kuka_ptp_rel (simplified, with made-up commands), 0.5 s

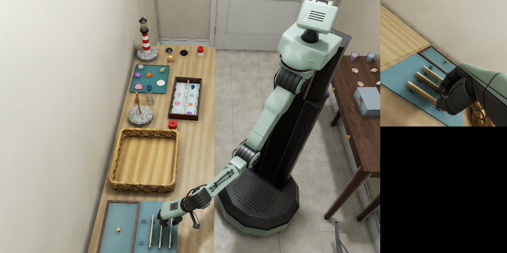R joints 1 34 72 -30 -80 49, 777 -108 73, 4 -4 -100, 62 -78 6, 17, tips 19 38 148, 30 74 150, 8 74 150, -13 48 80. Torso joints 633. Base. Camera 1151 342 1522, -47 -41 -79, -65 76 0

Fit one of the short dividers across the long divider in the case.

PTP_REL {A1 -0.09, A2 -1.06, A3 -1.95, A4 -0.55, A5 2.25, A6 2.05}
GRIP(16.5)
